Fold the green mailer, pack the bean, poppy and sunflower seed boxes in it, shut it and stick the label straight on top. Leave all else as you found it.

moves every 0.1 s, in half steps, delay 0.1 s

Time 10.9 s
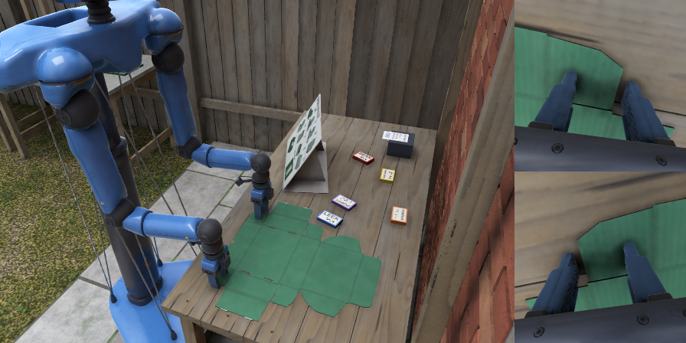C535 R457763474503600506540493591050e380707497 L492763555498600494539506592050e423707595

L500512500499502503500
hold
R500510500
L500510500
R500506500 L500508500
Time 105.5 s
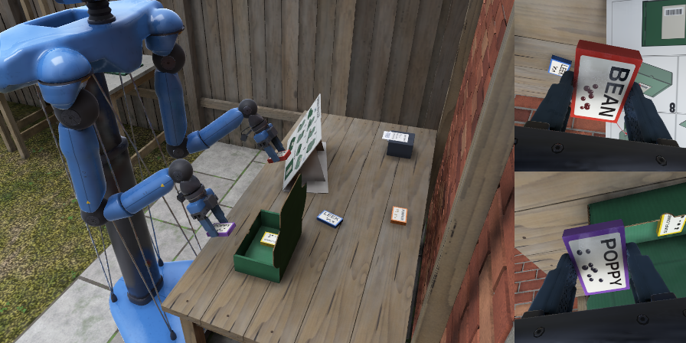C535 R462726492544588481540500592054e360707500 L513721593552582476542500591054e411708597

R591528495508494521500
R589528496508494521500
R589528496508494521500
R589528496508494521500
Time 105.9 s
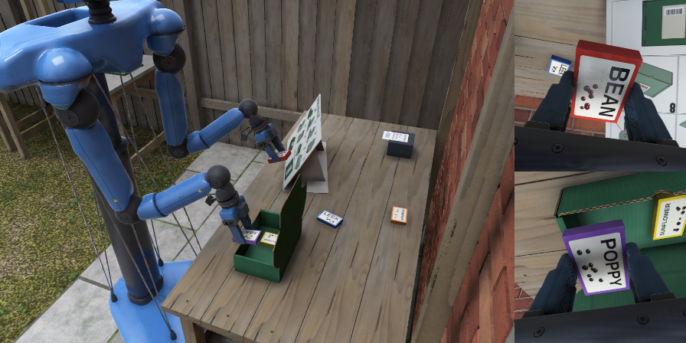C535 R482733491529595488535501594054e387706500 L513721593552582476542500591054e411708597

R585526496507494519500
R564520498506496513500
R537512497504498507500
R513504500
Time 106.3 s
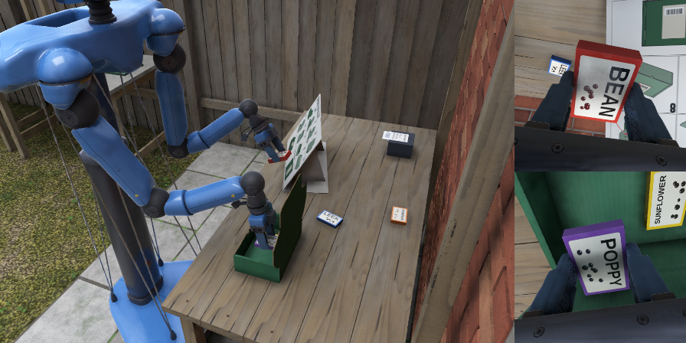C535 R499738490517598494532500595054e410699498 L513722593552582476542500591054e411708597

hold
hold
hold
R496520506
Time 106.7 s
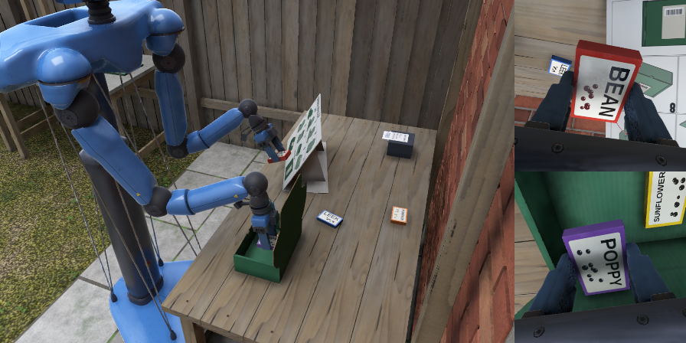C535 R499739490516598494532500595054e412698498 L513721593552582476543500591054e411708597

R493542513500502500500
R490560512
R493570508
R496570504
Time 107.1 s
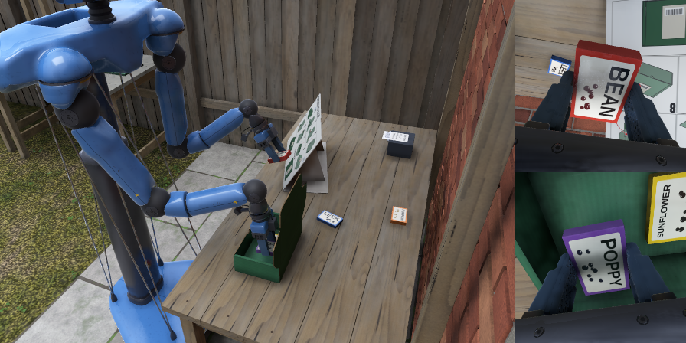C535 R498749492516599494533500594054e410699499 L513721593552582476543500591054e411708597

R499558503
R500538500
R500522500
R500510500
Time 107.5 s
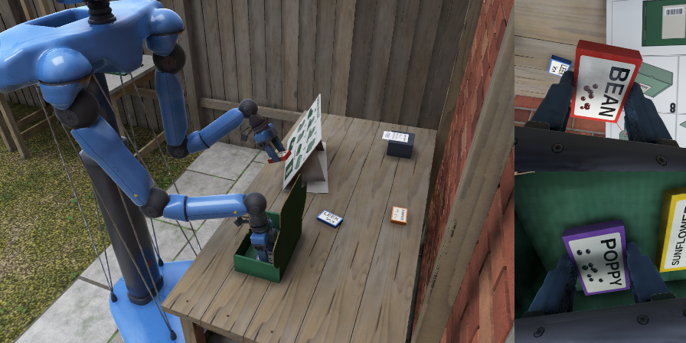C535 R498760493516598494533500595054e409700499 L513721593552582476543500591054e411708597

R500504500
hold
R498500501500502500500
hold
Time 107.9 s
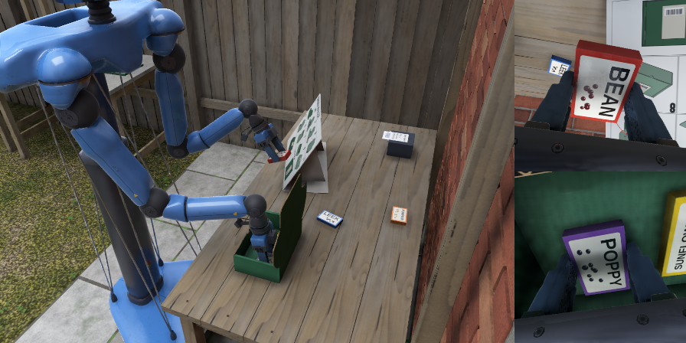C535 R498762493516598494533500594054e409700499 L513721593552582476543500591054e411708597

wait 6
R498500501500500500514
hold
hold
hold
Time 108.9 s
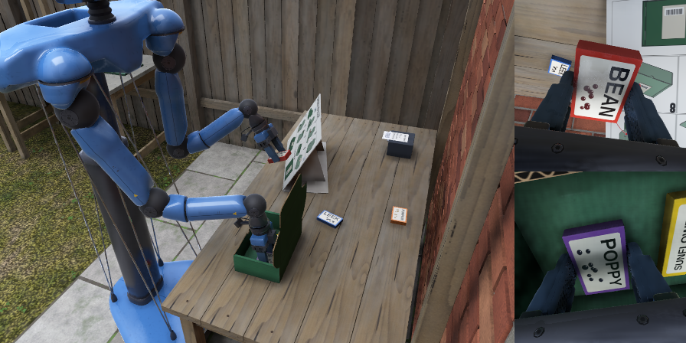C535 R498762493516598494533500594064e408700499 L513721593552582476543500591054e411708597

hold
hold
R500484500 L498502483501500502500
R500456500 L495508453501498506500
R499428498 L492514421503496510500
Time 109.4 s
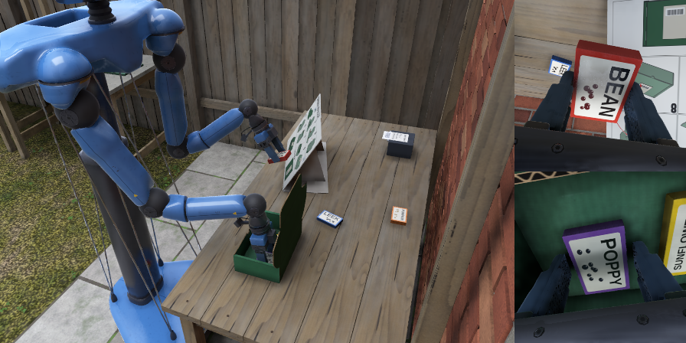C535 R498760493516598494533500594068e408700499 L513722591551582476542500591054e411708598

R499406498 L489518396502496513500
R491402482499502498500 L487520384503498514500
R476418456497504495500 L485520380504500516500
R461434435496506491500 L486522377504500518500
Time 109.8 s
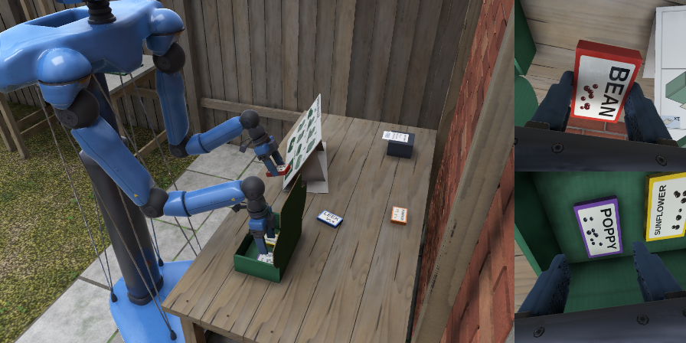C535 R497742492517598493534500594068e408700499 L511726570544587479540502592054e414708599

R452446421496506488500 L487524379507498519500
R448452414496508487500 L488526381510498520500
R447454412494508487500 L489528383510496520500
R455458422495508489500 L491530382510494520500
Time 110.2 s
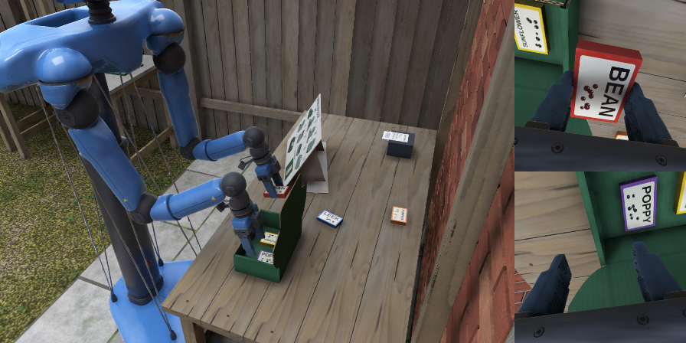C535 R487729475526596490539500592068e400703495 L508732544532594485538502592054e427707592

R467470443496506493500 L493528383508494521500
R481484467496504497500 L494522402506496517500
R492494488 L496514437504496512500
R497498499 L498508470
